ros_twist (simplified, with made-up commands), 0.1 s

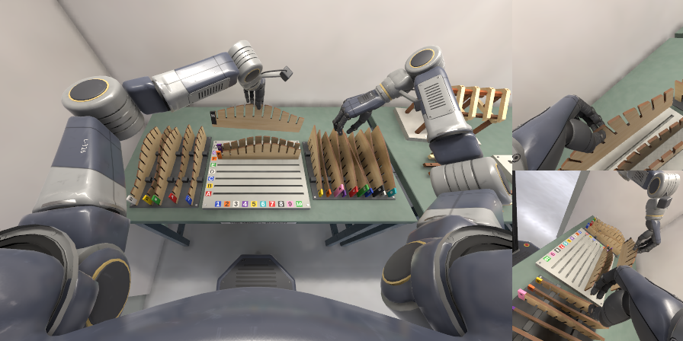R 544 -311 235, 0 0 -100, 0 100 0, 16, tips 15 32 124, 24 62 125, 6 63 125, -9 40 66, -22 39 59. L 656 -12 258, 4 -4 -100, -99 13 -5, 1, tips 15 -38 124, 21 -54 126, 5 -53 125, -13 -51 121, -28 -51 109. Base. Head 0 57. Camera 105 -1 664, 54 0 -84, 0 -100 0

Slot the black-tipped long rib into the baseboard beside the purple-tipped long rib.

right_twist: {linear: {x: 0.000, y: 0.000, z: 0.000}, angular: {x: 0.00, y: 0.00, z: 0.00}}
right_gripper: {position: 0.016}
right_thumb: {thumb_x: 0.000, thumb_y: 0.000, thumb_z: 0.000}
right_index: {index_x: 0.000, index_y: 0.000, index_z: 0.000}
right_middle: {middle_x: 0.000, middle_y: 0.000, middle_z: 0.000}
right_ring: {ring_x: 0.000, ring_y: 0.000, ring_z: 0.000}
right_little: {little_x: 0.000, little_y: 0.000, little_z: 0.000}
left_twist: {linear: {x: 0.000, y: 0.000, z: 0.000}, angular: {x: 0.00, y: 0.00, z: 0.00}}
left_gripper: {position: 0.000}
left_thumb: {thumb_x: 0.000, thumb_y: 0.000, thumb_z: 0.000}
left_index: {index_x: 0.000, index_y: 0.000, index_z: 0.000}
left_middle: {middle_x: 0.000, middle_y: 0.000, middle_z: 0.000}
left_ring: {ring_x: 0.000, ring_y: 0.000, ring_z: 0.000}
left_little: {little_x: 0.000, little_y: 0.000, little_z: 0.000}
cmd_vel: {linear: {x: 0.000, y: 0.000}, angular: {z: 0.00}}
head: {pan: 0.00, tilt: 0.00}
